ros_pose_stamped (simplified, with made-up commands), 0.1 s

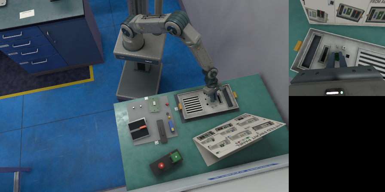R 378 610 54, 40 40 -83, 70 -71 0, 12. Base. Camera 878 271 1176, -36 -10 -93, -19 98 -3
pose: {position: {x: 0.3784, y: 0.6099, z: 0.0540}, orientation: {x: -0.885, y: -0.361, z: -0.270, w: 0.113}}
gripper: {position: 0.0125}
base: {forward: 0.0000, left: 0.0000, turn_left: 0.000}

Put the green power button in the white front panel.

pose: {position: {x: 0.3780, y: 0.6099, z: 0.0517}, orientation: {x: -0.885, y: -0.362, z: -0.270, w: 0.113}}
gripper: {position: 0.0068}
